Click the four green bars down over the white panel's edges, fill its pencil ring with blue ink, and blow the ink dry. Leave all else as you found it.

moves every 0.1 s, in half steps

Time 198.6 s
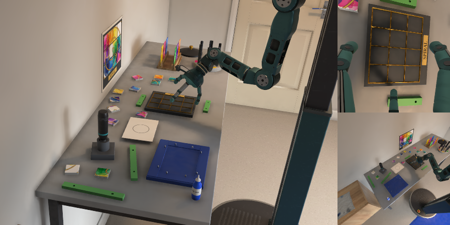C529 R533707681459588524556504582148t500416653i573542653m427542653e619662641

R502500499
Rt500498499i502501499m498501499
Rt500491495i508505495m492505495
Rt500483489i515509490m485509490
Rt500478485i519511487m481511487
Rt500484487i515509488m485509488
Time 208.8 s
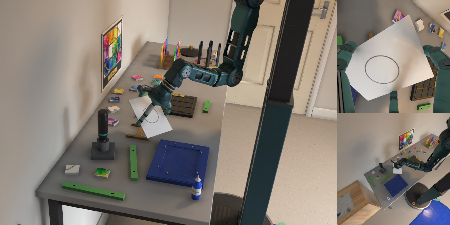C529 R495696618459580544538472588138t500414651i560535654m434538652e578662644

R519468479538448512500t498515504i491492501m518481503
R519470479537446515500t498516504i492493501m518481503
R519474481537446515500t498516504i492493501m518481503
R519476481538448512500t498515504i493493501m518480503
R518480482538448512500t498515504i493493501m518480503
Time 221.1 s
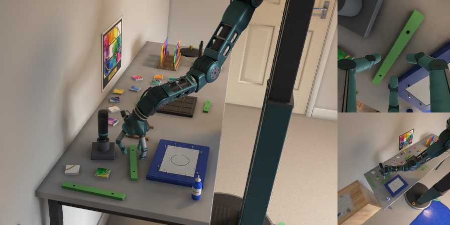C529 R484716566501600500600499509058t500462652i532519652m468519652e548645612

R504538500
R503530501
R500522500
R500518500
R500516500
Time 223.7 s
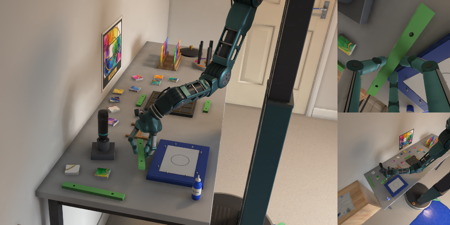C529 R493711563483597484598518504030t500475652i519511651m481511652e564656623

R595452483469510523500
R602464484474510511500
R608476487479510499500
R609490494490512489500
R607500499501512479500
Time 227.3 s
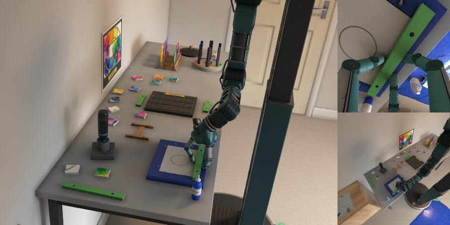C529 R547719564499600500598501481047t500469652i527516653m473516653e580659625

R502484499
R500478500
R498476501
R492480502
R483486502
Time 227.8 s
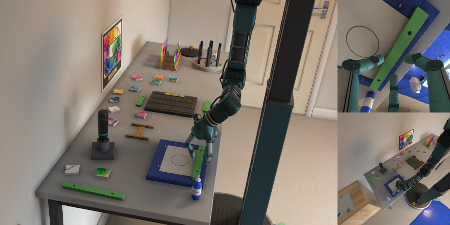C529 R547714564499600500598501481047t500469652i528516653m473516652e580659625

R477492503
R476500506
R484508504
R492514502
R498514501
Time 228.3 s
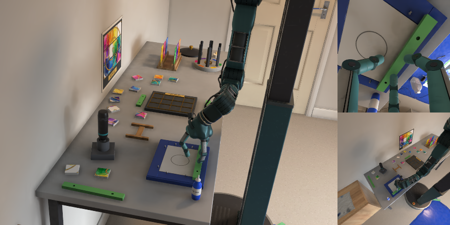C529 R542715565500600500598500481047t500469652i528516653m473516652e578659625

R500514500
R500516500
R500518500
R500522500
R498526501
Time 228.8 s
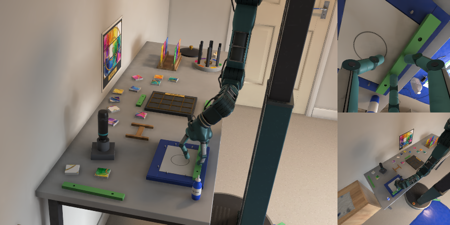C529 R542717565500600500598500481047t500469652i528516652m473516652e578659624

R498530501i499499501m500500501
R498532501
Ri498499502m500500502
hold
R500532500m500500503
Ri497498503
R498530501t500495500i501501503m496503503
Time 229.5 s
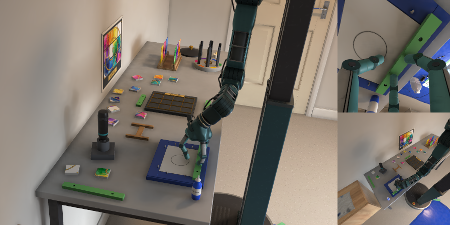C529 R542717565500600499598500482047t500469652i529516651m473516651e578659624

R499518503t500493500i504503503m492505503
R498504505i505503503m491505503
R492486515496504506500i507504503m490506502
R487468531488508511500i507504502m490506502
R479460556480512517500i502501499m498501499
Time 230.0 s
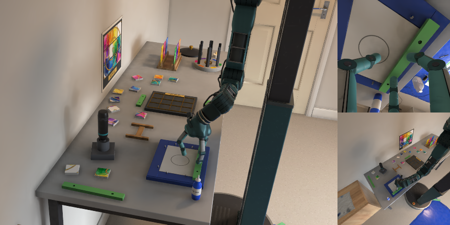C529 R540713568497600496598502478062t500462652i534520655m464521654e579661630

R471464575475514522500m502499498
R464472588473516523500i499499498
R458480593476520523500m502499499
R454484595481520523500
R454486595484520522500
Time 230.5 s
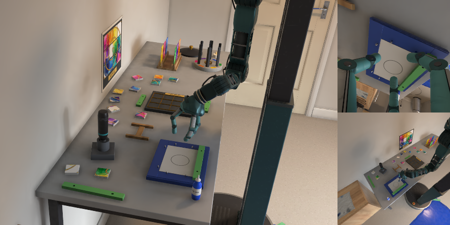C529 R529706591474594476591515461060t500462652i533519652m466520652e589662656

R457488596491522518500
R457492596497522515500
R454496595503522510500
R453498593506524508500
R453498593507524505500
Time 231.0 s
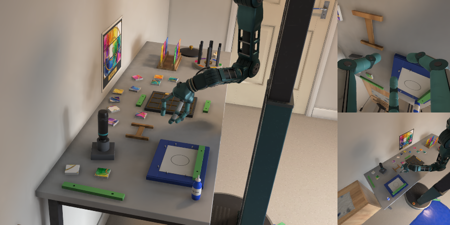C529 R518703615460589479580523445060t500462652i533519652m466519652e602659664

R454500595509524504500
R454500595509526504500
R452500594509526504500
R452500594508526503500
R452500594507524501500
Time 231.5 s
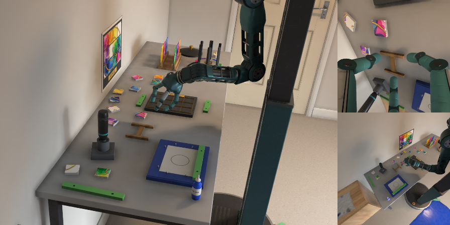C529 R504703644453588497563531428060t500462652i533519652m466519652e604660654

R452502594506524499500
R450504595506524499500
R450508595505524497500
R450510595504524494500
R450512595501524493500
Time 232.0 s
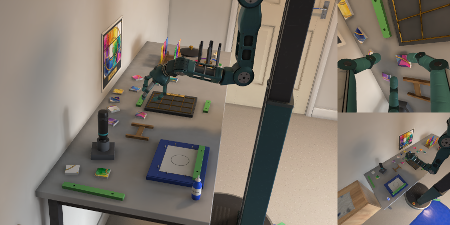C529 R491705671456589510546532417060t500462652i533519652m466519652e590662648

R452516594498524492500
R454516591498522492500
R459516582496520493500
R467514567497516495500
R475510549498512496500
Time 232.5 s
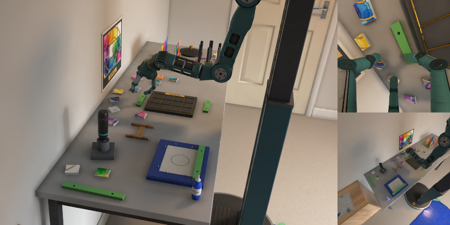C529 R480709692464592515532527409060t500462652i533519652m466519652e569661652

R486504525
hold
hold
R502500499500502500500
hold
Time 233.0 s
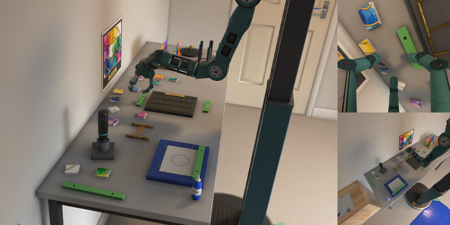C529 R478710697466593516529526408060t500462652i533519652m466519652e566660653

hold
R500506496496500488500t500503500i498499500m502499500
R503514492491500478500t500505500i496498500m504498500
R506520490485502470500t500505500
R509526491482502464500t500504500i496498500m504498500
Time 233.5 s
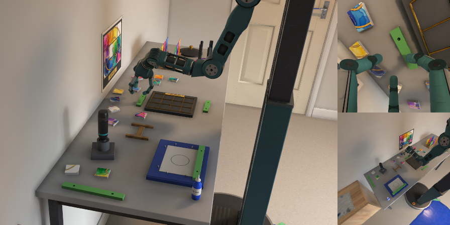C529 R479713696480597510531516406053t500466652i530518652m469518652e560658655

R507526492485502467500t500502500
R507526492488502472500t500505498i494496498m506496498
R506524495492500484500t500501500i499500500m501500500
R504524498497500495500t500499500m501500500
R500524500
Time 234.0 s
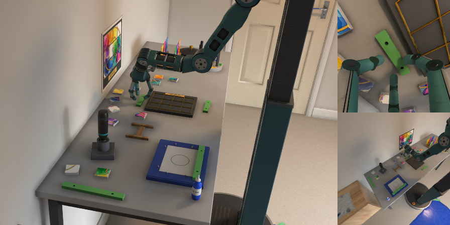C529 R482720694500600500532500405045t500469652i527515652m473516652e550654658

R500524500500500500500
R500520500
R500516500
hold
R502506499
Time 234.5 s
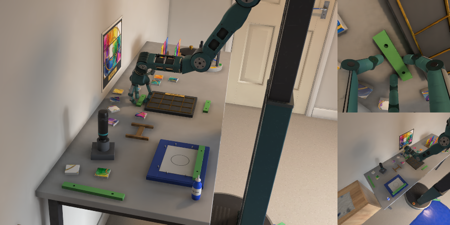C529 R481724694500600500532500405046t500468652i526515652m473516652e549654659

hold
R502506499i502501501
Rt500502500i500500501m501499500
Rt500507501i494497501m506496501
Rt500511501i491495501m509495501
Rt500511500i491495500m510494500
Rt500503499i496498499m504498499
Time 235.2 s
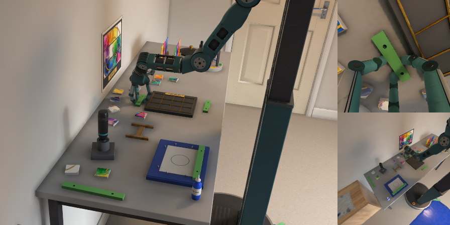C529 R481724694500600500532500405033t500476653i522513653m478512653e549654659

Rt500504497i493496496m506496496
Rt500504497i492495496m507496496
Rt500508497i490494496m509495496
Rt500507498m508496497
hold
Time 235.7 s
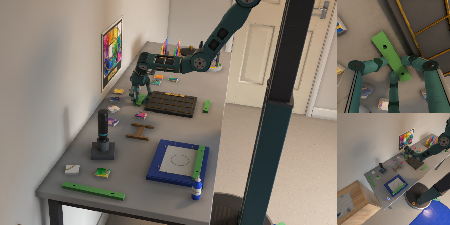C529 R481724694500600500532500405030t500478652i522513652m481511652e549654659

hold
Rt500505498
R500500500m507497498
R501490497
R501478493502498504500
R501466475505492511500i489493496m507498497
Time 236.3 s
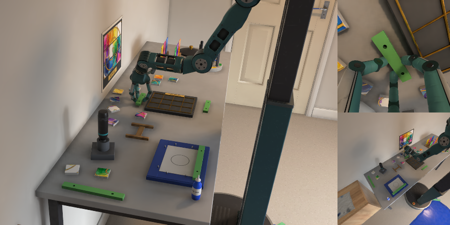C529 R481721693498600501533502406030t500478652i522513653m481511652e550654658

R503458453506488517500m507498497
R506458429508482525500m507498497
R508460410511476530500m507498497
R509464399510472533500m507499498
R509468394507470532500i489493495m507499498
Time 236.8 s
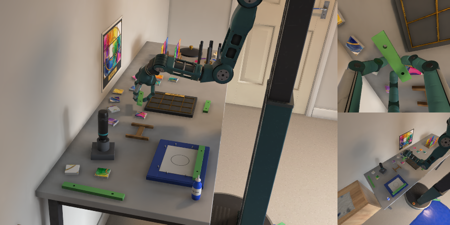C529 R482710670472596507549521415030t500478652i522513653m481511652e571661649

R512472393506468529500i489493495m507499498
R514476392504468525500i489493495m507499497
R517480393501468520500i489493495m507499497
R520484393498468514500i489493495m507499497
R524490393497468508500i489493495m507499498
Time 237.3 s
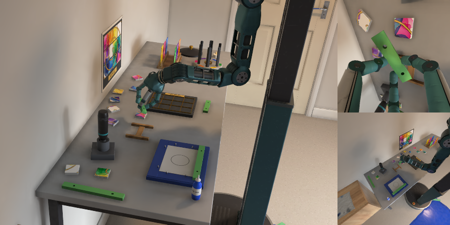C529 R487704640453588498566534433030t500478652i522513653m481511652e588662649

R529494393497466504500i489493495m507500498
R529496393496466500500i489493495m507500498
R530496392496466500500i489493495m507500498
R531496394497466499500i489493495m507500498
R530498392496466497500i489493495m507500498
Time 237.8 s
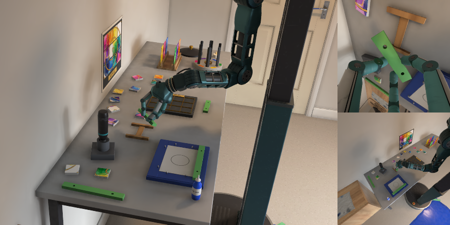C529 R495702611455588482584534457030t500478652i522513653m481511652e590662651

R529498393496468497500i489493495m507500498
R530498392497466499500i489492495m507500498
R533500393501466497500t501504499i489492495m507501498
R534502395504468494500i489492495m507501499
R537508396508468489500i489492495m507501499
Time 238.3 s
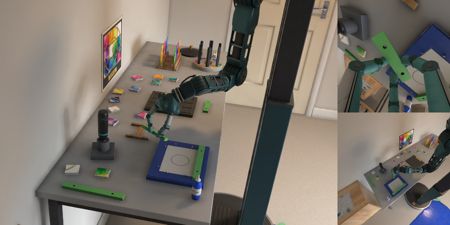C529 R504703581466589471594531485030t500478652i522513653m481511652e584662647

R540512399513468486500i489492495m507501498
R545516398519468484500i489492495m507500498
R547520399522468482500i489492495m507500498
R548524401528470479500i489492495m507501498
R548526406530472480500i489492495m507501498
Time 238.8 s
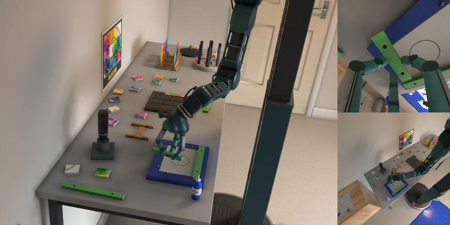C529 R516708556486597482597517515030t500478652i522513653m481511652e573659627

R544528419527474482500i489492495m507501498
R535530437523480484500i489492495m507501498
R523528461515488490500i489492495m507501498
R512522480508492494500i489492495m507501498
R505512493i489492495m507501498
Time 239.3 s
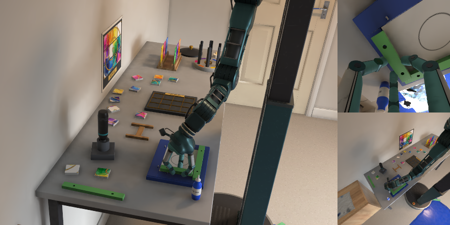C529 R525716541500600500594500533030t500478652i522513653m481511652e568651608

Ri489492495m507501498
R501500502i489492495m507501498
Ri489492495m507501498
R500502500i489492495m507501498
R500504500i489492495m507501498
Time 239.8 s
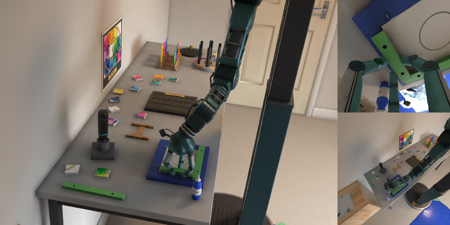C529 R525716541500600500594500533030t500478652i522513653m481511652e568650608

R499506503i489492495m507501498
R499510503i489492495m507501498
R501512502i489492495m507501498
R500510500i489492495m507501498
R500510500i489492495m507501498
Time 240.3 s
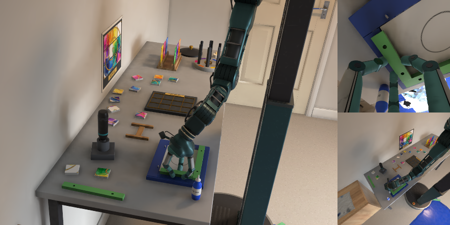C529 R525719542500600500594500533030t500478652i522513653m481511652e568650607

Rt500506498i490494496m507496497
hold
hold
Rt500504498i492495497m505497497
Rt500501499i497498499m502499499
Rt500499500i501500500m499500500
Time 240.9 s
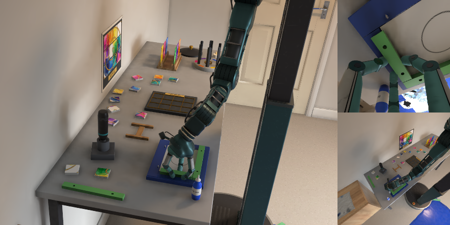C529 R525719541500600500594500533031t500478652i522513653m481511652e567650607

Rt500499500m499501500
Rt500498500i501501500m498501500
Rt500497500i502501500m498501500
Rt500493500i505503499m494503500
Rt500491500i506504499m492504500
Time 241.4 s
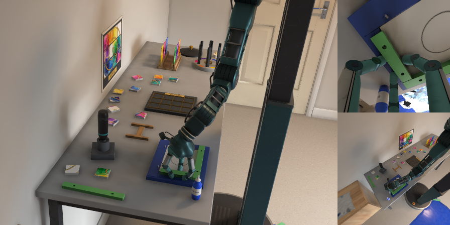C529 R525720542500600500594500533040t500472652i526515652m477513652e567650607

hold
Rt500497500i502501500m497502500
R499498498t500500501i499499500
R499492498t500501500
R502484499t500501500
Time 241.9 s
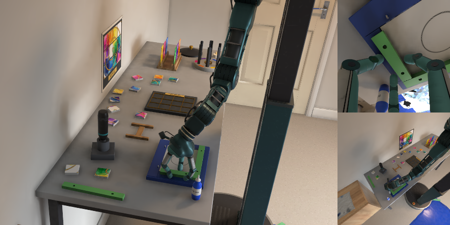C529 R525718542500600500595500533048t500468652i528516652m472516652e567650607

R503478501
R501474502
R496478509
R494484519
R494492523
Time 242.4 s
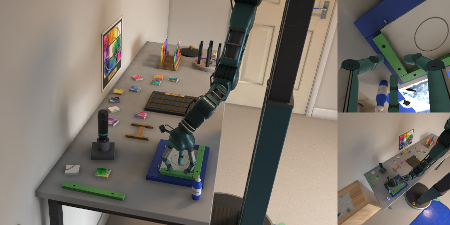C529 R524713544500600500594500533047t500469652i528516652m472516652e568652610

R495500525
R496508518
R498514510
R499514503
R498514501
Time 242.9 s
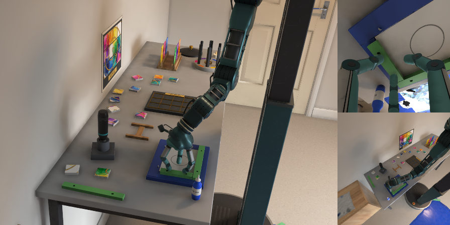C529 R524716548500600500594500533047t500469652i528516652m472516652e569653613

R500516500
R500516500
R501522502502500499500t500502500i497498500m502499500
R501528502t500505499i493496498m506496499
R504530503t500506499i492496498m507496499
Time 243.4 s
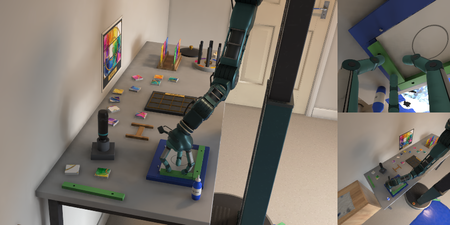C529 R523717547499600498594501533043t500470652i525514652m473515651e568653612

R504532503m507496499
hold
Rt500501500i499500500m503498500
Rt500500501i502501501m501499501
Rt500499501i503502501m500500501
R506528508t500498501i504502501m499501502
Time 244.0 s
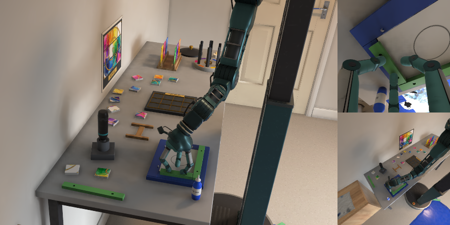C529 R523717547498600498595502532036t500473650i522513651m477513650e568653612

R506514508504500495500t500496502i505503501m497502502
R505500509504502495500t500492502i508505501m493504503
R495480516501510493500t500490502i509505501m490506502
R481464525493520490500t500491501i508504501m490506502
R468460539486534487500m495503501
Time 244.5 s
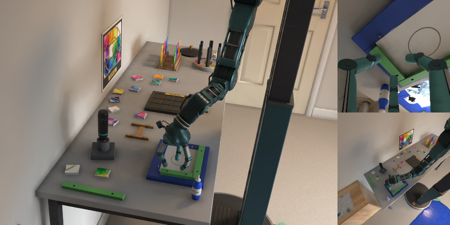C529 R521712551504600495598498522058t500463652i532518652m468519652e568654615

R457468551483544484500m498501500
R449474558477554482500
R446478561475558481500
R446480566476560483500
R450478568476560483500
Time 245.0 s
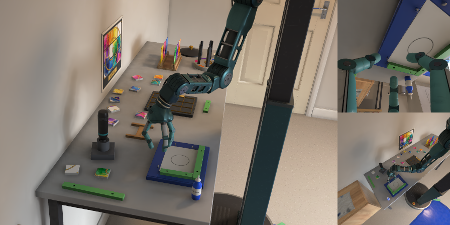C529 R508706565510595471596482477060t500461652i533519653m467519652e564657625

R451476572475560486500
R454476573476560488500
R454476573476562488500
R458476576474562489500
R459474577474562489500
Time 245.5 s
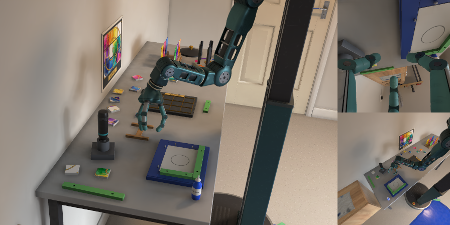C529 R494698586495582443561458433060t500461652i533519653m467519652e564659636

R462474580475560490500
R467474584475560490500
R470478587475562490500
R473480588476562492500
R477484591477562494500
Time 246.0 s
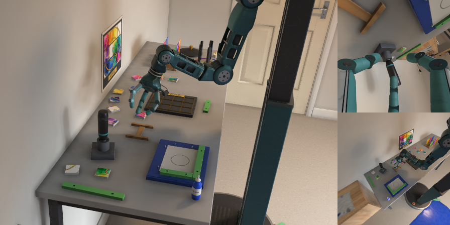C529 R485691608468570436517438423060t500461652i533519653m467519652e568661644

R483488594475562495500
R488492596475562495500
R494494598475562495500
R498494598475562495500
R505494598475562495500
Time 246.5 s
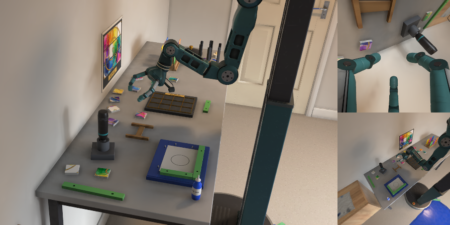C529 R482688637433557452469420448060t500461652i533519653m467519652e576662649

R512494597474562498500
R518496596474562498500
R525496597474564498500
R530496595475562499500
R538498591475562499500
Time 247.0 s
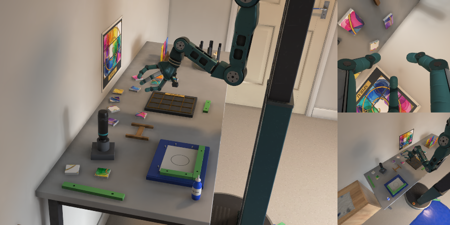C529 R488687665415550485450414495060t500461652i533519653m467519652e585663648

R545498587475562499500
R550498584473562500500
R554498580473564500500
R559500575473564500500
R565500570472562503500
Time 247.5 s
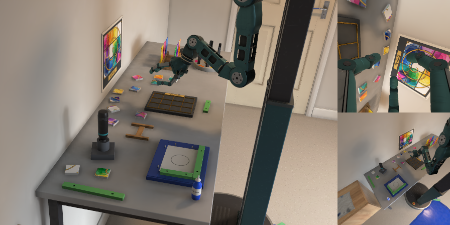C529 R503686688417551523462419545060t500461652i533519653m467519652e591662643

R570502563472562503500
R573502555472562503500
R575502549473562505500
R577504541471560506500
R577506532472560507500
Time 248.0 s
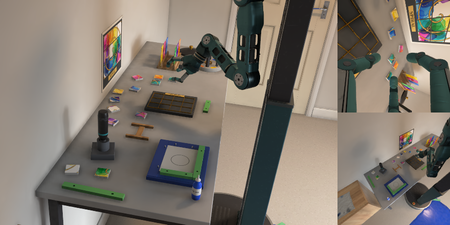C529 R524687703437558551502435576060t500461652i533519653m467519652e594661634

R576512526472560507500
R577516519471560508500
R575520511470560511500
R572524504470560511500
R570526496471560513500
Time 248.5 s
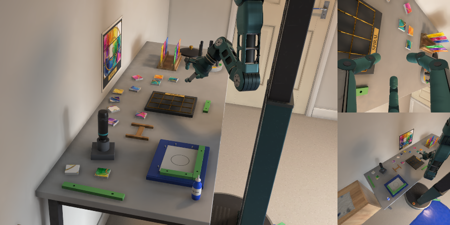C529 R546693706464570561552461576060t500461652i533519653m467519652e592658623

R567526490472560515500
R560526485472560515500
R555528481470558515500
R550528474472558519500
R542528472472558521500
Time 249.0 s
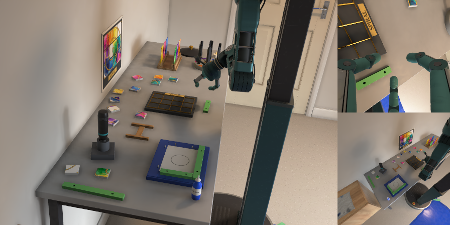C529 R561700702483582555588488546060t500461652i533519653m467519652e584655612

R535526471472556521500
R531526468472556524500
R524526468474552524500
R517524471476548523500
R511520477481540519500
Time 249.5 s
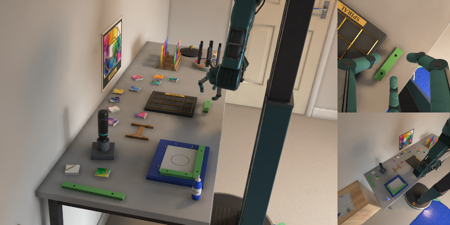C529 R568708692488591538598517492060t500461652i533519653m467519652e570651608

R507514483487530514500
R504506491493516508500
R501502497
R500500500500500500500
hold
